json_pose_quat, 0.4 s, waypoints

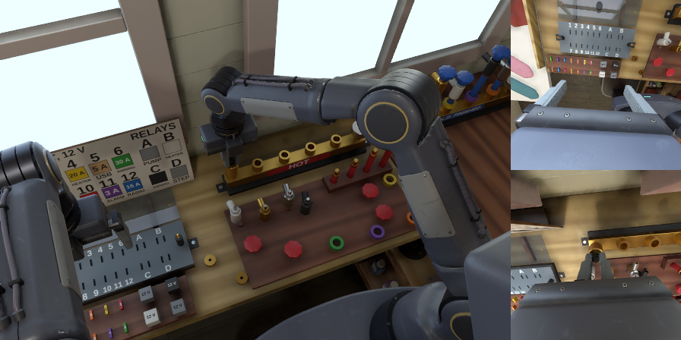R 534 58 107, -1 0 -100, -1 -100 0, 14. L 338 351 277, 0 0 -100, 0 -100 0, 110. Base. Camera 38 193 884, 49 -19 -85, -35 -94 1
{"right": {"position": [0.534, 0.058, 0.107], "rotation": [0.002, 1.000, -0.003, -0.003], "gripper": 0.014}, "left": {"position": [0.338, 0.351, 0.277], "rotation": [0.001, 1.000, 0.000, -0.001], "gripper": 0.110}, "base": [0.000, 0.000, 0.000]}

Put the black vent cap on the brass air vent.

{"right": {"position": [0.534, 0.059, 0.109], "rotation": [0.003, 1.000, -0.003, -0.002], "gripper": 0.048}, "left": {"position": [0.337, 0.350, 0.278], "rotation": [0.000, 1.000, 0.000, 0.000]}}
